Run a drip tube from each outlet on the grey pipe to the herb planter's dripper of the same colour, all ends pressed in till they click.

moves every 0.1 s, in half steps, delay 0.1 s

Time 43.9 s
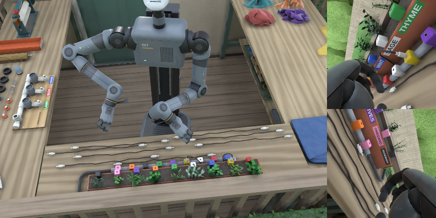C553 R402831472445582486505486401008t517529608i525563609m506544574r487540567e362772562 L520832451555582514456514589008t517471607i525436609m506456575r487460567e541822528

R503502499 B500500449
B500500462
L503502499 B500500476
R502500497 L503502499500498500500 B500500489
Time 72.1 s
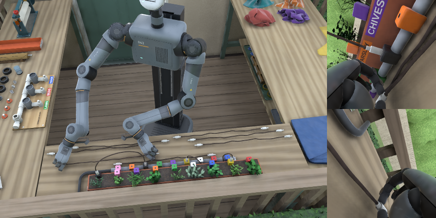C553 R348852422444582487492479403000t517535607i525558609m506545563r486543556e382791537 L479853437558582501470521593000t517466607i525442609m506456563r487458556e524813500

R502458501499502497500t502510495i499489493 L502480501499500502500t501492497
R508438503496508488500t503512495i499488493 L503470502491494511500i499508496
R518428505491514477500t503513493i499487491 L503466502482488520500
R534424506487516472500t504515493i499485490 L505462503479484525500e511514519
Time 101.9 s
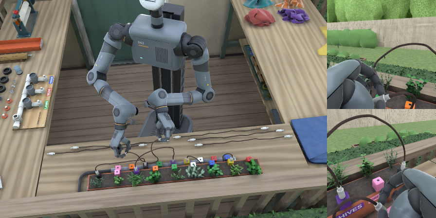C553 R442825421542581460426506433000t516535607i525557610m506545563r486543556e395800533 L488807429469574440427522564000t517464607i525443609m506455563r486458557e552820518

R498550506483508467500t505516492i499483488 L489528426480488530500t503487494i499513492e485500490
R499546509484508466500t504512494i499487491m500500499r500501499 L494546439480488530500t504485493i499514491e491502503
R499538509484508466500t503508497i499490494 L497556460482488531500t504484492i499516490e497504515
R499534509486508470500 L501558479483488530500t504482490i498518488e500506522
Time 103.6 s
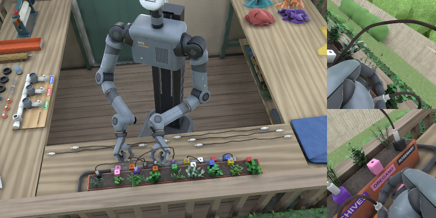C553 R445839419563552443425522437000t517535607i525557610m506545563r486544556e403813547 L482821406452533419413496549000t517464607i525443609m506455563r486457556e546821517

R512508486498502499500e515500488 L490508479490500522500e483502501
R508512491 L493512486491500521500e478506512
R505508496498500499500 L495510492e485504512
hold
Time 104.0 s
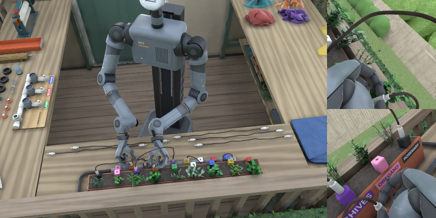C553 R448841416563551442425522437000t517535607i525557610m506545563r486544556e406813544 L479822402448520417414486550000t517464607i525443609m506455563r486457556e542822517

hold
hold
R498504499 L500504500
R498506499 L499504502
L499506502499500502500
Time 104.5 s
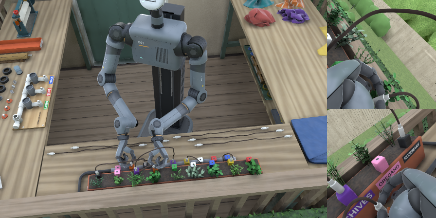C553 R447841416564551442425522437000t517535607i525557610m506545563r486544556e406813544 L479822402448520417414486550000t517464607i525443609m506455563r486457556e541822517

L499508502
L502510501
L502510501
R500504500 L504508505
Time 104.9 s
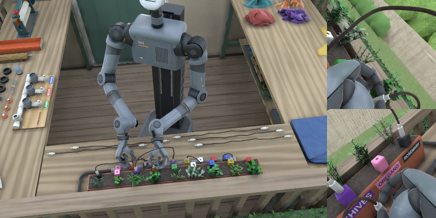C553 R448841416564551442425522437000t517535607i525557610m506545563r486544556e406813544 L479823402448519417415486550000t517464607i525443609m506455563r486457556e541822517

R499506502 L507504507
R499508502 L509504508i499510493r500500501
R500510500 L509504508t503489495i499512492
R500512500502500501500 L507506504504500498500t503487494i499513491
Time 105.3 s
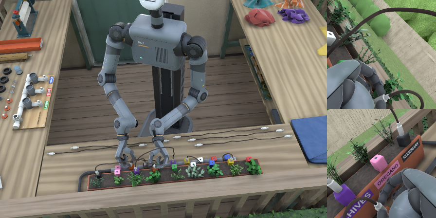C553 R447842416564551442425522437000t517535607i525557610m506545563r486544556e406813544 L480824403448519417415485550000t517465608i525443609m506455563r486457556e542822519

R499512502503500502500 L503508502508500495500t502491496i499509494
R497512501506500506500 L500508500514500490500
R497512501508500510500 L500508500517500485500
L500506500512500489500
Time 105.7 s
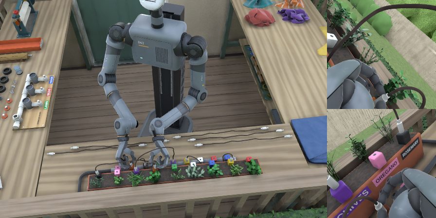C553 R447844416562555444425521438000t517535608i525557610m506545563r486544556e406813543 L481825404449528419414486549000t517465608i525443609m506455563r486457557e542822519

hold
L500502500501500498500t503489495i499511493
Lt503487494i499512492
Lt503485493i499514491
Lt504483491i499515489
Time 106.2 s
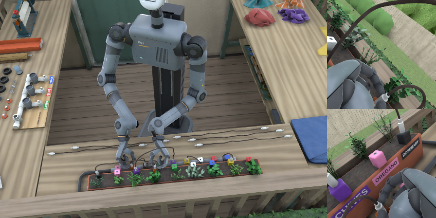C553 R447845416561557445424521438000t517535608i525557610m506545563r486544556e406812543 L481826404450533420413487548000t517465608i525443609m506455563r486457557e541822519

Li499516489
Lt505481489i499517487
hold
hold
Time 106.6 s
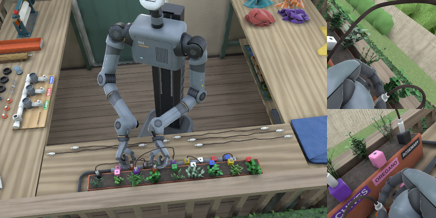C553 R447845416561557445424521438000t517535608i525557610m506545563r486544556e406812543 L481826404450533420413487548000t517465608i525443609m506455563r486457557e541822519

hold
hold
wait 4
R500504500t502506497i499493495m500500501 L500504500500500500500t503486493i499513492
Rt501502500i500498499m500500501 L500506500t501496498i500504498
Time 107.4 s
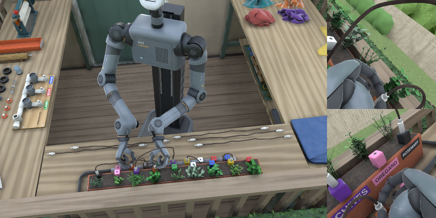C553 R447845416561557445424521438000t517534608i525557610m506545563r486544556e406812543 L481826404450533420413487548000t517465608i525443609m506455563r486457557e541822519

R500504500t500499500i500501500m500500499 Lt500501500i500499500
Rt500498500i500502500m500500499 Lt500502500
R500500500502500497500t500497500i500502500 L501500498507500500500t500503500i500498500
R501492498504500493500t500497500i500503500 L499492497515500503500t500503500i500497500e494498491
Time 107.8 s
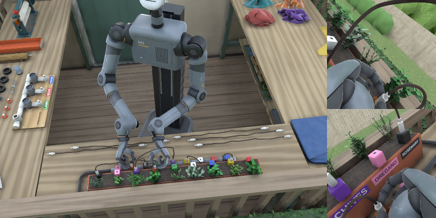C553 R447845416561557445424521438002t517533608i525559610m506545562r486544556e407812543 L481827404450534420413487548002t517467608i525441609m506455563r486457557e541822519

R501484498506500487500t500496500i500505500m500499503r500499502 L498482496524500504500t500505500i500495500m500501502r500501502e499492473
R503480499507500486500m500499506r500499505 L499480497530500505500t500503500m500501506r500502505e494488465
R503486499507500490500i500502499m500501507r500499505 L498486499522500503500m500502507r500503507e493492478
Rt501500500m500501507r500499505 Lm500501507r500502507
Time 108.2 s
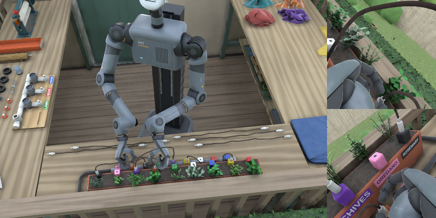C553 R448841416566553447427530439008t517529608i525563610m506544566r487542560e405811542 L481823403449545427414476545008t517471608i525437609m506456567r487458560e540821514

R500500500m500500506r500499505 Lm500500506
Rm500499505r500499504 Lr500500503
Rr500499503
Rt499500500
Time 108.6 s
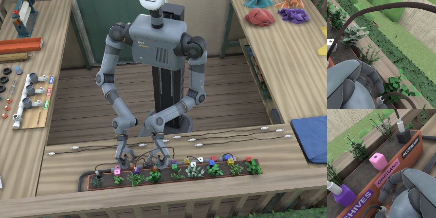C553 R448841416566554448427531439008t518529608i525563609m506544574r487541565e404811541 L481823403449547428414475545008t517471608i525436609m506457574r487460566e539821513

hold
hold
hold
hold
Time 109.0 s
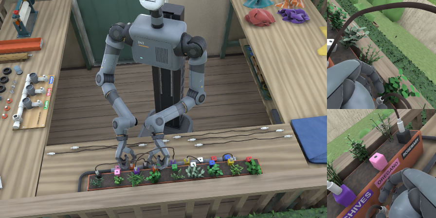C553 R448841416566554448427531439007t517529608i525563609m506544574r487541566e404811541 L481823403449547428414475545008t517471608i525436609m506456574r487460566e539821513

hold
hold
hold
hold
